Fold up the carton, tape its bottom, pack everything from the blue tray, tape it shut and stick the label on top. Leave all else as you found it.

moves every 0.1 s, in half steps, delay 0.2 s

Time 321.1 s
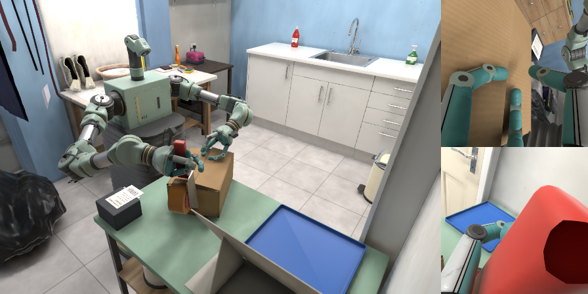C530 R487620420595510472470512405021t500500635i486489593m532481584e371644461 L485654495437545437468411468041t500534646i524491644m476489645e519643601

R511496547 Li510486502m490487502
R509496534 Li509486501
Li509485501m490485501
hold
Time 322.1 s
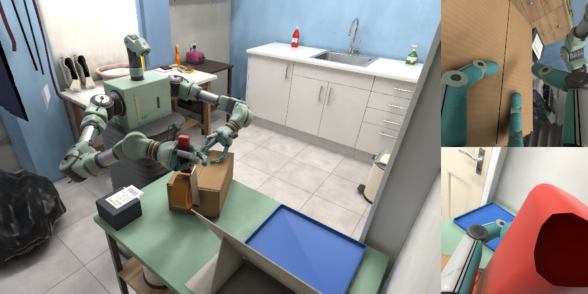C530 R489621428595510472471511405021t500499636i486489593m532481584e372646461 L485654495436545437467411469054t500535646i532485647m469485646e519644601

R501498502518500499500
Li506482501m490481501
Rt500501500 Lm490481501
Rt500501499 Li506482501m490480501
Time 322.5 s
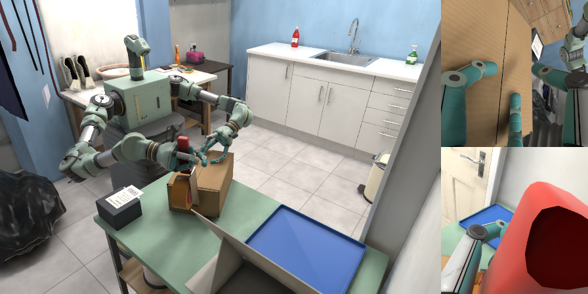C530 R488622428596511474472519406021t500499636i486489592m532481584e371646461 L485654495436545437467411469055t500535646i532484646m469484646e519644601

Li505482501
R501492506 Lm490480501
R502474515503502501500t500501498 Li505481501m490480501
R505454525501504502500t500499501e510478497 Lm490479501
R509438534495504503500 Li504481501
R509434539491502505500
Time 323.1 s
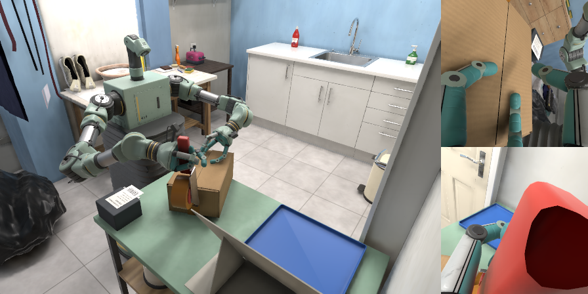C530 R488621428596511473472519406021t500501635i486489592m532481584e372646461 L485654495436544437468410470055t500535646i532483646m469484646e519644601

R509434539489502504500 Lm490479500
R509436539489502504500
R512444544489502504500 Lm490478500
R515454552487502505500
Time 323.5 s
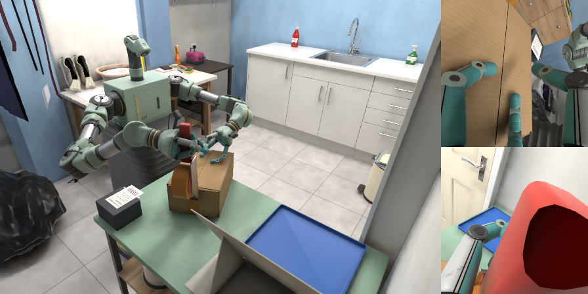C530 R489612433595510472471511405021t500499636i486489592m532481584e374641460 L485654495436544437468410470055t500535646i532483647m469483647e519644601

R517466564487502505500 Li504482501
R518480573487502505500
R520492581489502504500 Li503482501
R522502587493502504500 L503518505t500496500i498492501m498490502
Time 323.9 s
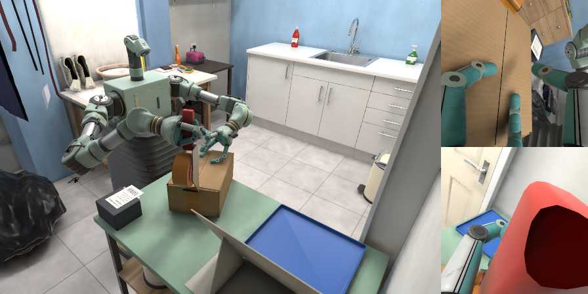C530 R491604440595510471471500404021t500499636i486489592m532481584e377637460 L485654495436544437468410470056t500535646i532482647m469483646e519644601

R522510584501502502500 L509494504i496500500m503499501
R518512561511502498500 L520470498t500496500i495502499m504501500
R501516495529502494500 L542462484t500496501i494501500m506501500
R483524424545500490500 L560466471t500499500i498501499m502501499
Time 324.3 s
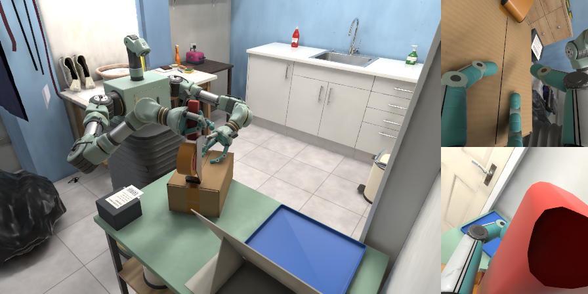C530 R494602454595510470471493405021t500499636i486489592m532481584e382637461 L485654495436545437468410469052t500533646i531484647m469484647e519644601

R472532382551502488500 L575486462t500491497i489507496m511507496
R470538378548500488500t500501499e456520496 L576502460t500498500i498502500m502502500
R475538403536500490500e467520499 L561530469t500493498i492505497m508505497
R481536425525500492500t500501499e474516499 L538552482t500503501i503499501m498499501
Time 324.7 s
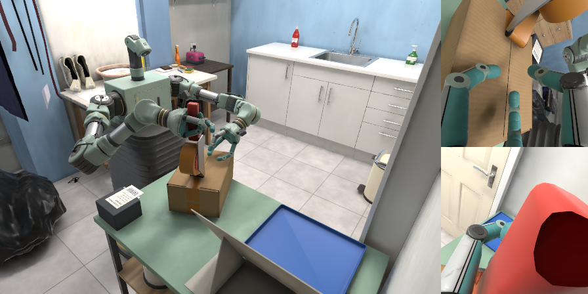C530 R493604448595513472471514405021t500499636i486489592m532481584e380638461 L495650492436545438468411468042t500528646i525485646m475485646e518639596

R485532448516500495500t500501498 L516550495i502499501m497498501
R489528462510500497500t500499501 L505528501
R493520476 Li503496502m497494502
Lt500500501i504494503m496493503
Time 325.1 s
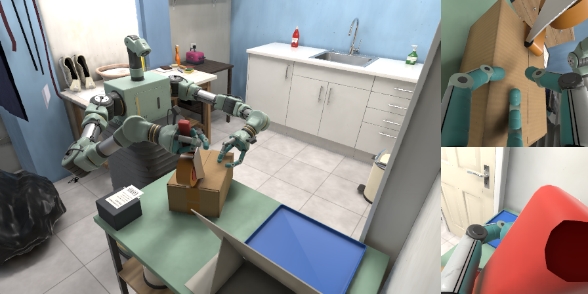C530 R490610433596513476473534410021t500501635i486489592m532481584e375640460 L503655487436545438468411469033t500527646i521489644m478491645e515638589

Rt500502498 Li504493503m495491503
Rt500501500 Li505491503m494490503
L498512501i506490503
Rt500499501 Li507489504m494489503
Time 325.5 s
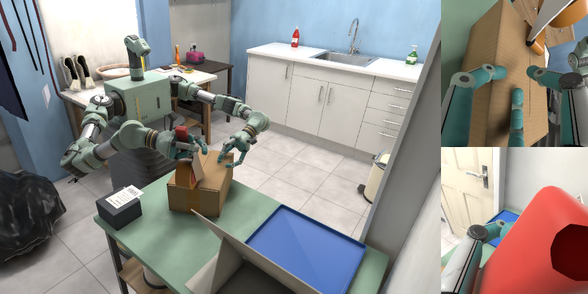C530 R489612430596513476473538412021t500501635i486489592m532481584e374641460 L503656487436545438468411468033t500528647i521491645m478493645e514639589

R507504516495500503500 Li507488504m494488503
R516502542495498503500 Li508487504m493487503
R522500568 Li509487504m493486503
R524500583492498502500 Li510486504m493485502
R521502574 Lm494484502
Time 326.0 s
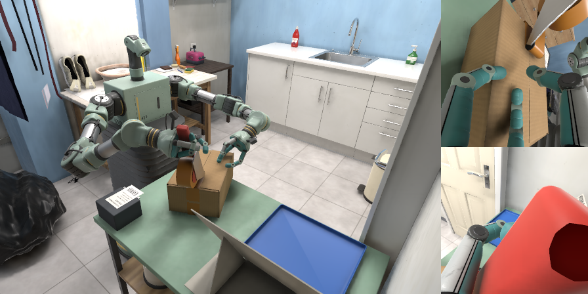C530 R490612434596513477474538412020t500500636i486489592m532481584e375641460 L503656487436545437468411469034t500528647i521490645m477491646e514638589

R512502548 Li511485503m494484501
R506502522494500501500t500499501 Li512485503m494483501
Rt500500501 Li512485503m493483501
Li513485503m493483501
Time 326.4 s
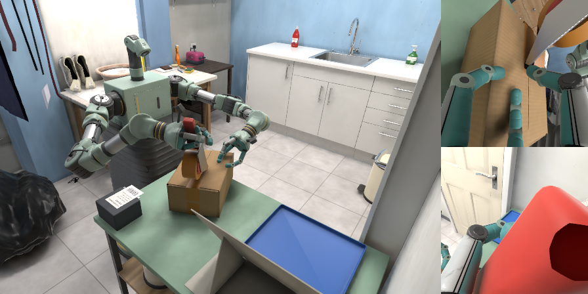C530 R493612444597513478474537411020t500500636i486489592m532481584e377642461 L503655487436545437468411469036t500528647i521488646m477489647e514638589

Lm492483501
R503504505 Li512485503
R506500526495498499500 Li512485503m492483502
R513498553493496497500t500500499 Li511485503m492483502
R520498584493496497500 Lm492483502
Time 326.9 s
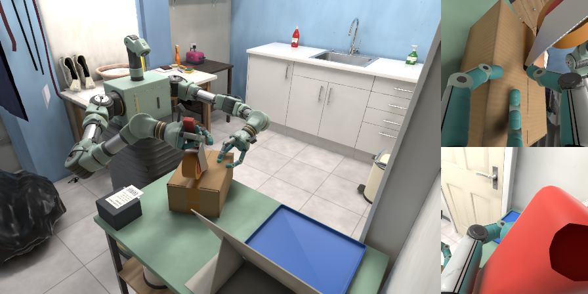C530 R492612445597513478474537411020t500500637i486489592m532481584e377642461 L503655487436545437468411469038t500528647i524487646m477487646e514638589

R526500603 Lm492483502
R529502615
R528502618e575546528 Lm492482502
R527500616t500500501e591558539 Li510485503
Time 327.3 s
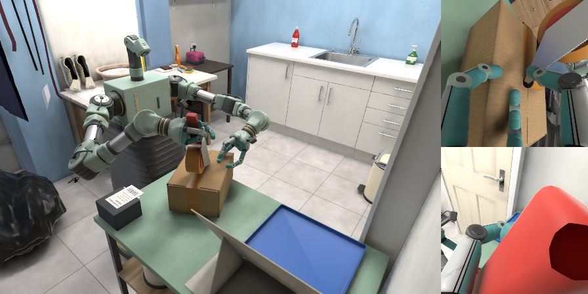C530 R495611455597511480477537410020t500500636i486489592m532481584e381645462 L503655487436545437468411469039t500528647i525486646m477487646e514638589

R527500612e602566551
R525494601491500501500e600558555 Lm491482502
R524490591487500501500e599550560 Li509485503
R521482583479500503500e598538563
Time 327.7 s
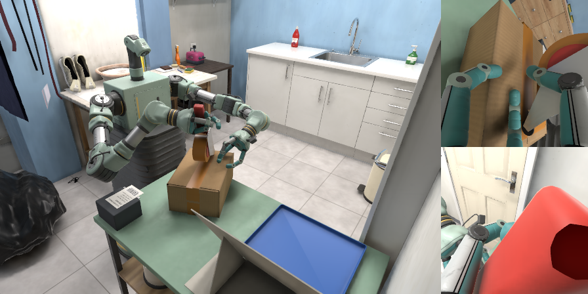C530 R499611474597511480477537410021t500500637i486489592m532481584e394652467 L503655487436545437468410469040t500528647i525486647m476487647e514638589

R520480581471502506500e598528567
R519476587460502507500e595520569 Li508485503
R521476597449502512500t500500499e601510580
R528478621432500515500e605500591
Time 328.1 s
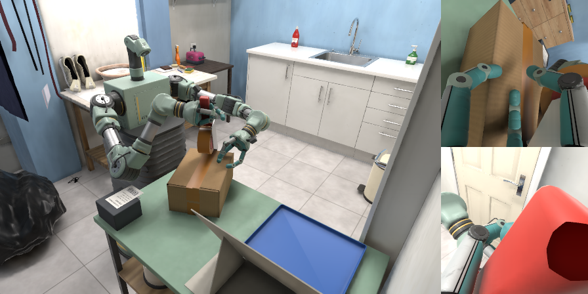C530 R503609489597511479477529407020t500500637i486489592m532481584e410658478 L503655487436544437468410469040t500528647i525486647m476486647e514638589

R534484647419500520500
R539498663408500522500 Li507485502
R536512658409500524500 Lm492482501
R524516611433500517500
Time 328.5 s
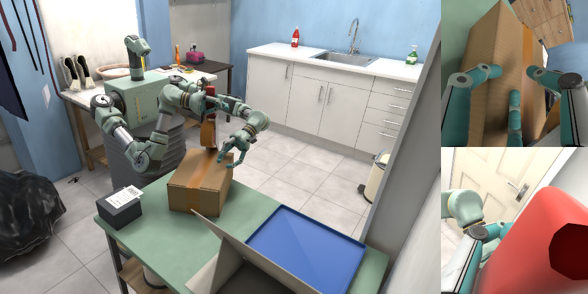C530 R507606508596509475476495403020t500500636i486489592m532481584e427659492 L503655487436544437468410469040t500528647i525486647m476486647e514638589

R511508558t500500499 Li507486502
Rt500501499
Rt500501498 Li506486501
Rt500499501
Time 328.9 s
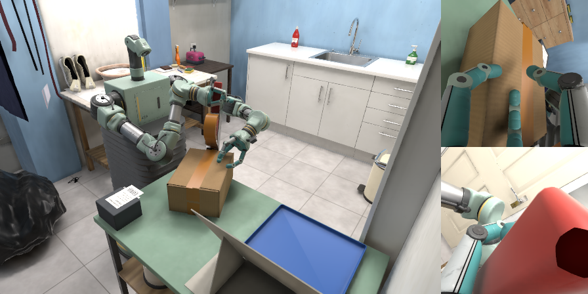C530 R512608529595507471477455414021t500500636i486489592m532481584e437655501 L503655487436544437468410469040t500528647i526486647m476486647e514638589

Li505486501
hold
R499498498
R498500497
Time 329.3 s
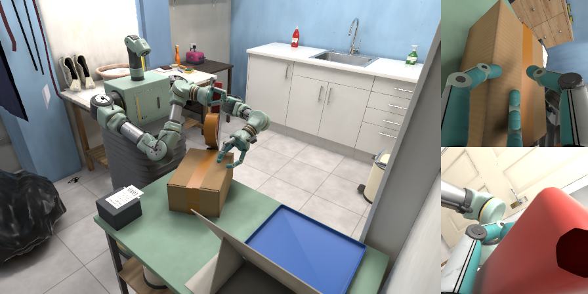C530 R512608529596507471477454414021t500499636i486489592m532481584e437655502 L503655487436544437468410469041t500528647i526486647m476486647e514638589

R499502494 Li504486502
hold
hold
Li503486502
hold
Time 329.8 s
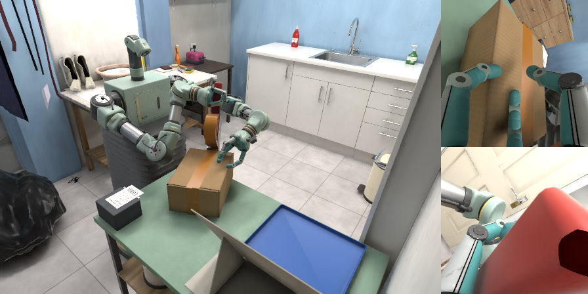C530 R512609528596507471477455414021t500499636i486489592m532481584e437655501 L503655487436544437468410469041t500528647i526486647m476486647e514638589

hold
R496496498484500505500e491484477 Li503486502
R495494496475500505500
R495494496475500505500 Li502486502
Li502486501
Lm493481502
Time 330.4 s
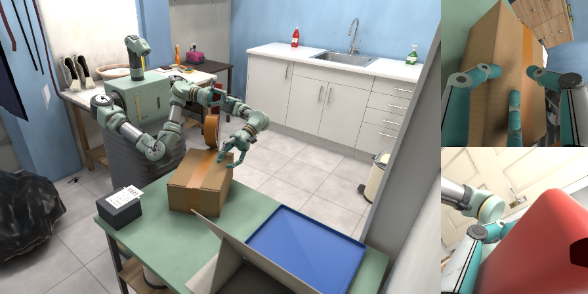C530 R512609528595506471478450416021t500499636i486489592m532481584e436654499 L503655487436544437468410469041t500528647i525486647m476486647e514638589

hold
Li501487501
hold
R499496498490500503500
R496496498479500503500
R495496496474500504500
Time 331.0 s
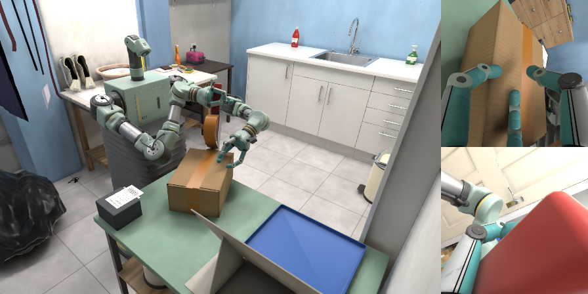C530 R511609528595505470478446419021t500499636i486489592m532481584e435653498 L503655487436544437468410469041t500528647i525486647m476486647e514638589

R495496496479500503500t500499500 Li500487501
hold
Lm494481501
Rt500505498 Li500487500
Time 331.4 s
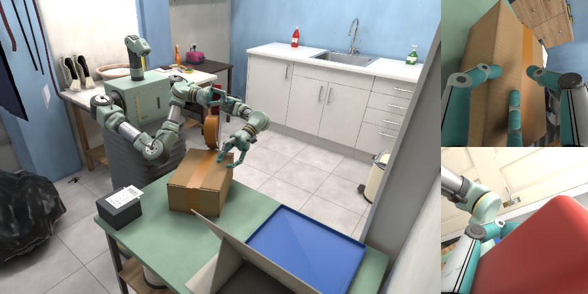C530 R511608527595503470478439424023t500496637i486489592m532481584e434652496 L503655487436544437468410469041t500528647i525486647m476486647e514638589

Rt500506498 Li499487500
R500500504487500505500
R508524544461500509500t500504499e508488505
R517552588433500517500t500504499e521486520
R521578602422500518500t500506497e523492526
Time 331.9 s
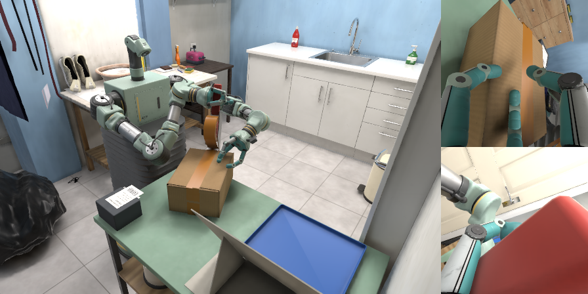C530 R511609528595503469477439424022t500497637i486489592m532481584e435652497 L503655487436544437468410469041t500528647i525486647m476486647e514638589

R521594585427500518500t500507497e513504518 Li498488501
R513588553445500514500t500507496e500510504
R509584523459498510500t500508496e487512487
R501548506t500507498e488498479 Li497488500
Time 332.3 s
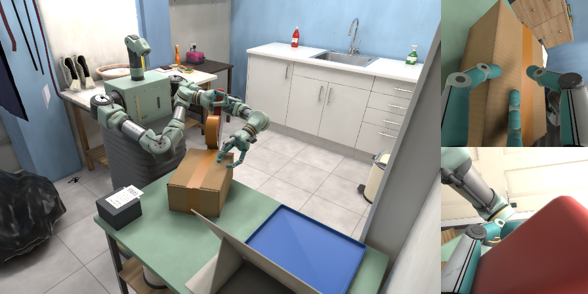C530 R514617543595500468482418446022t500498637i486489592m533481584e440652504 L503655487436544437468410470041t500528647i526485647m476486647e514638588

R498524497t500507498
Rt500507497
Rt500509496
Rt500511493
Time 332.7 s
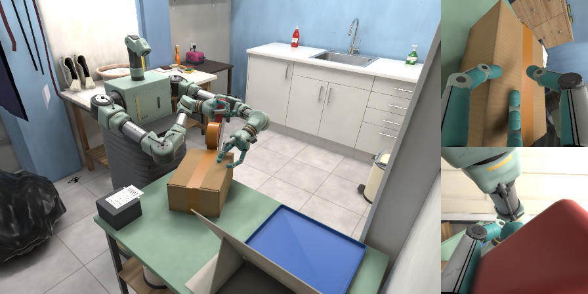C530 R515629548595499468484412455022t500498638i486490592m533481584e439656505 L503655487436544437468410469041t500528647i525486647m475486647e514638589

Rt500509496 Li497489501m495482501
R500480500490498503500t500509495
R504448519504498500500t500509496 Lm496482501
R503410512519498496500t500510495e529466529 Li497489500
R495384484529496494500t500510495e522458513
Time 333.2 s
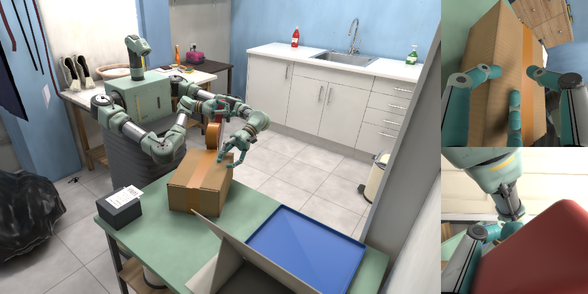C530 R515629547595499467484412455020t500500637i486490592m533481584e439656506 L503655487436544437468410469041t500528647i525486647m475486647e514638588

R486370450537498492500e511446487
R479368426537498492500e503448477 Li497489500m497481501
R477372414539498491500t500506496e498450469 L506504510m498481501
R474386401539498491500e489456462 L522470524
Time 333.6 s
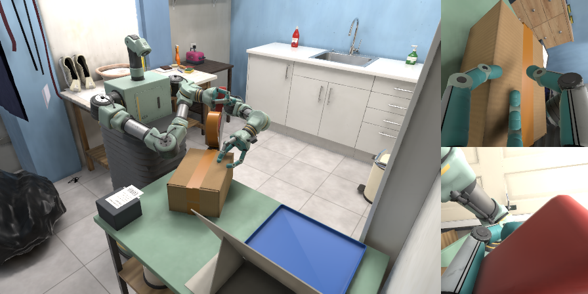C530 R515613546595501468481421441023t500504635i487490591m533481584e443651510 L503655487436544437468410469041t500528647i524486647m474486647e514638589

R471408385540500493500t500505498m451526435e477468449 L549440539
R467428373535500493500t500504498e461480430 L576424546i498492500m498485500
R463446364534500494500e450490423 L574428538i502505500m500499500
R459454357533500492500t500504497e440494419 L547456524i502508500m503511499
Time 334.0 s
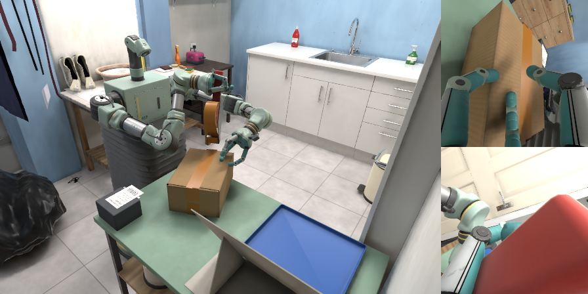C530 R512594530595503469477438425023t500505634i487490591m533481584e442644504 L506652490436545438468411468048t500528647i521477647m474474648e516635591

R460454354533502492500t500502499e439494425 Li503509500m504514499
R460456354534502494500e440492431 Li501506500m502512499
R461456356534502494500e445490439 Lm500508500
R462456357535500493500t500502499e446488444 L496498505i500502500
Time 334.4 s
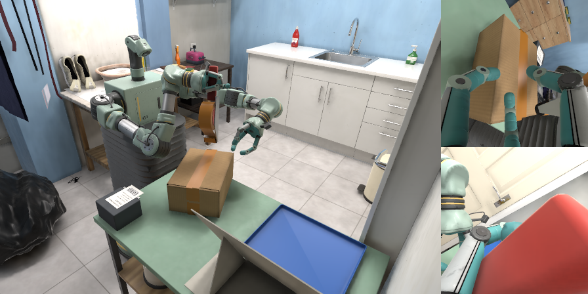C530 R507586507595504470475456414023t500504635i487490591m533481584e434642492 L516643494436545437468411468044t500528647i523482647m475478647e516627590

R462460357531502493500e446486448 Lm500502500
R459466357525508495500
R456480356512516497500m451527435
R453496358500526500500
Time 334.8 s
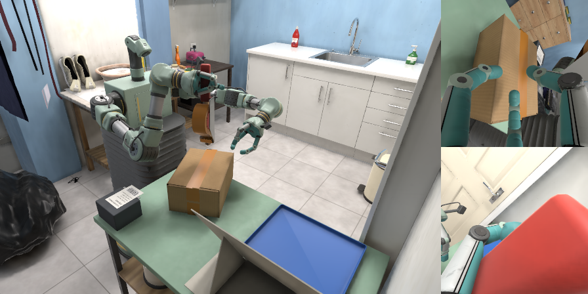C530 R501579483595506471473475407022t500503635i487490591m533481584e425640482 L517643494436545437468411468040t500528647i524486647m475486647e516628590

R454508360490534503500t500504498
R452516361484538505500t500503498
R449514363481538507500t500503499
R439512366477538509500
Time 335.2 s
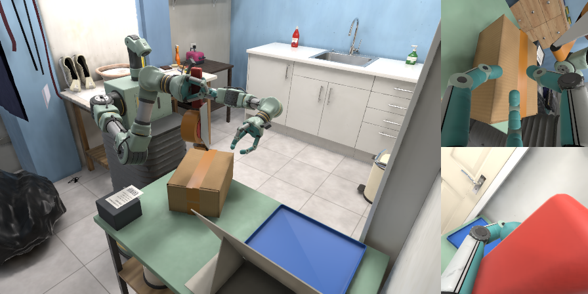C530 R494578458591506460462479410022t500502636i487490591m533481584e416639476 L516643494436545437468411468040t500528647i524486647m475486647e516627590

R431510371476540510500t500503499
R424510373476540510500
R421508375474540511500t500503498e437510472
R416504378472538512500 L498498504
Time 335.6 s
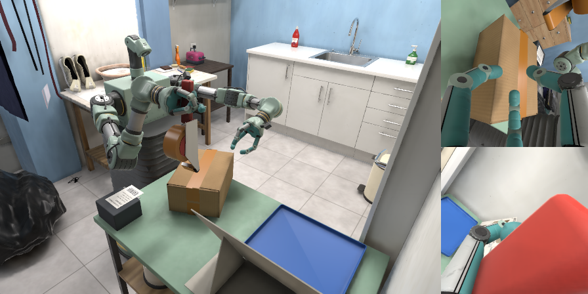C530 R485581434580503440444467424021t500502636i487490591m533481584e408642471 L516643494436545437468411468040t500528647i524486647m475486647e516627590

R410502384470538516500
R403498388469538518500
R397496394466538520500e428500477
R392492397463538524500t500501500e425500479
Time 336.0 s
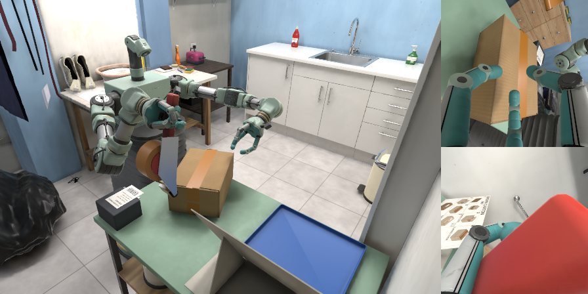C530 R471582412565496424432453444022t500502636i487490591m533481584e397644466 L517643494436545437468411468040t500528647i524486647m475486647e516627590

R410492419468532521500e434496483
R441492451479520515500e462496490
Rt500503499e486496497
hold
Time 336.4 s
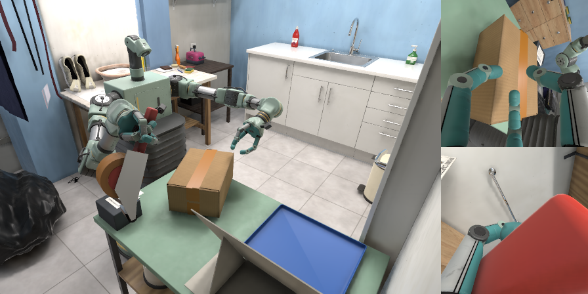C530 R454582394548486414429436470021t500501637i487490591m533481584e384644463 L516643494437545437468411468040t500528647i524486647m475486647e516627590

Rt500503498
R501494506501500502500
Rt500504497
Rt500504498
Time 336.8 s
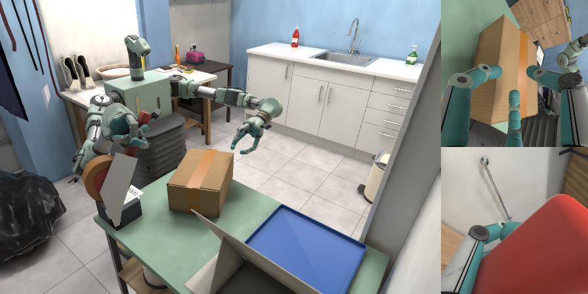C530 R451582391546484412430433476021t500501637i487490591m533481584e382644462 L517643494436545437468411468040t500528647i524486647m475486647e516627590

hold
R500494504501500502500
L497496507
L495496508
Rt500504498
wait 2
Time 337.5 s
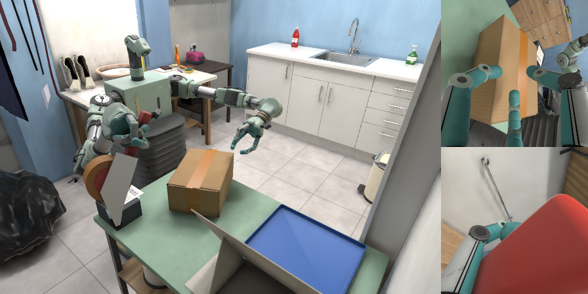C530 R451582391545484412429434475021t500501636i487490591m533481584e382644462 L516643494436545438468411468040t500528647i524486647m475486647e516627590

R461492474487512513500t500504498m452528435
R421488445470524525500
R384484422458534539500t500503499e416490487
R371480421450536548500e401486489 L495496503
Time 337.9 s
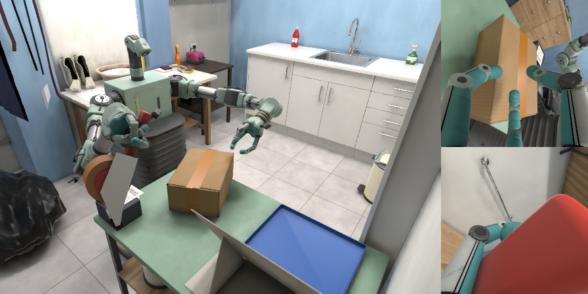C530 R450581391545484412430433477022t500502636i487489591m533480584e382644462 L516643494436545437468411468040t500528647i524486647m475486647e516628591

R368476427442536560500e393478492
R371476435437536570500e388478499
R382486447435532583500e388474504
R401500459437526593500e391470509
